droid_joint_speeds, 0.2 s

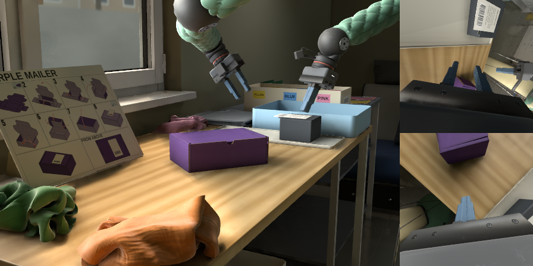R joints 79 33 -115 116 61 -42 10, 581 39 141, 5 43 -90, 99 -11 0, 0. L joints 62 24 -74 64 99 -97 -28, 837 88 166, -53 -29 -80, -73 -31 60, 38. Torso joints 857. Base. Camera -462 1002 338, 85 -49 -19, -50 -87 0

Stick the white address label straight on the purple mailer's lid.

[0.00, 0.00, 0.00, 0.00, -0.01, 0.00, 0.00, 1.00, 0.06, -0.55, -0.02, -0.74, 0.32, -0.09, 0.13, 0.72, 0.003, 0.000, 0.000, 0.00]
